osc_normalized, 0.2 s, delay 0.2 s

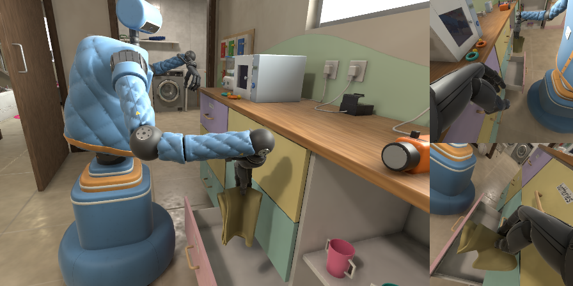R 459 -499 627, 0 -3 -100, 14 99 -3, 3, tips 15 31 124, 24 50 125, 6 52 126, -13 48 121. L 435 320 875, -41 -15 -90, -52 85 9, 27, tips 17 -25 124, 25 -69 125, 6 -69 124, -14 -68 121. Camera 172 -1127 1021, 28 90 -33, 96 -28 3

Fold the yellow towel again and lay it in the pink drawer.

[-0.006, -0.001, -0.114, 0.000, 0.000, 0.000, 1.00, 0.000, 0.000, 0.000, 0.000, 0.000, 0.000, 0.000, 0.000, 0.000, 0.000, 0.000, 0.000, 0.004, 0.000, -0.118, -0.010, 0.006, 0.000, 0.43, 0.000, 0.000, 0.000, 0.000, 0.000, 0.000, 0.000, 0.000, 0.000, 0.000, 0.000, 0.000]
